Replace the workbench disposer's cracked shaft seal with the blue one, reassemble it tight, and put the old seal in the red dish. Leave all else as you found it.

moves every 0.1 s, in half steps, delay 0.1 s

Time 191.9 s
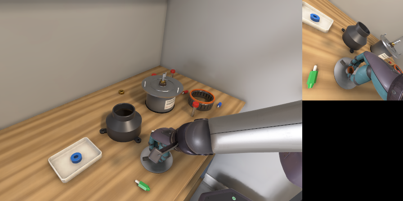C536 R515617335499600503449497586017t514530624i523564626m505559624r490543556l478542551e577503269

R504510501500500500500t502515496i499490497m500494498
Rt500503500i499498500m500499500
R505508503t500498500i499502500m500502500
Rt500496500i499504500m500504500
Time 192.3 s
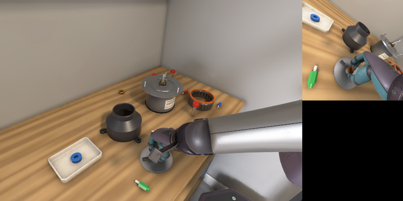C536 R514617335498600503449497586017t514530624i524564626m506560625r490543556l478542551e577503269

Rt501492500i499509499m500509500r500499501l500499501
Rt501488500i500512499m500513500r500500503l500500503
Rt502487501i500511499m500510501r500498506l500499504
Rt502486501i501505499r500499504l501498506
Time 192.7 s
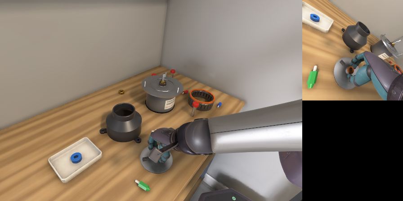C536 R515617335498600502450497586029t514526623i523572626m506569625r490542557l478542552e577503269

Rt502487502i500499500r500497504l501498503
Rt502487502i500497501m501500500r500498503l500499502
R503498497t501496501i500500501m501499499r500499504l500499503
R503480497t501510499i500496499m500494498r500501502l501500501
